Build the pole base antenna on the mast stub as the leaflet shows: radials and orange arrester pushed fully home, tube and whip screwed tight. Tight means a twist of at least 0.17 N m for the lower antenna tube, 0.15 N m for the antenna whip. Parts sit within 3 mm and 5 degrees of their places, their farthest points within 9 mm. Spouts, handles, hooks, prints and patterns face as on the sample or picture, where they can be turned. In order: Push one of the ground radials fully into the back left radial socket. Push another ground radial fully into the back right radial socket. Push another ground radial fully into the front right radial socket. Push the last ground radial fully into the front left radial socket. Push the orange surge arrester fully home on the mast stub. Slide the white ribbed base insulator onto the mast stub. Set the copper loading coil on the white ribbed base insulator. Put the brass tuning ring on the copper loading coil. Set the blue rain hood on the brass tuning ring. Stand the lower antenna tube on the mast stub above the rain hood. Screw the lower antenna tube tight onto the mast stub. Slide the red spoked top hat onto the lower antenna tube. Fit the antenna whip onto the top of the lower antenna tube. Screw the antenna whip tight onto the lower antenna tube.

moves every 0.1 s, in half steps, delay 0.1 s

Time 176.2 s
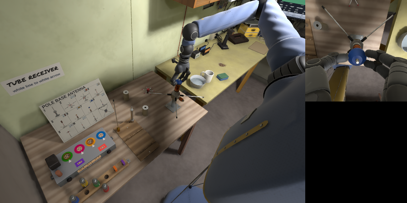C548 R559688466499600501574500567040t500469658i515532660m485531660e659570491

R500500496t500504498i500496499m500497499
Rt500499500i500499500m500499500
Rt500498500i500501500m500501500
Rt500497500i500503500m500503500
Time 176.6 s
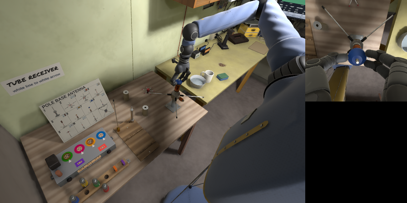C548 R559688466499600501574500567042t500468659i515532660m485532660e659570491

Rt500497501i500504503m500504503
R500494496t500495505i500504506m500505506
R500470496t500495505i500504505
R498442494500502500500e516480496
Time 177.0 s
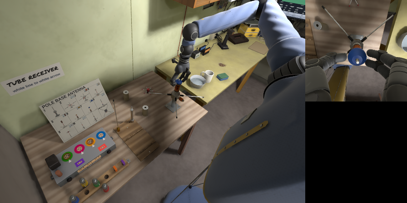C548 R559687465499600501574501567052t500463662i515537664m485537664e659570491

R482416490496510500500e504468496
R460406482494520502500e486464498
R430440467488536502500e454476506
R402488457484550502500e422486511
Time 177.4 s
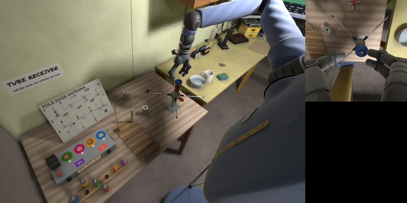C548 R553670463497600498581504558055t500461664i515539666m485538666e658563490

R396536455482554502500e416508513
R404560459482550502500e422526511
R414576461482548502500e432538511
R422582461484544502500
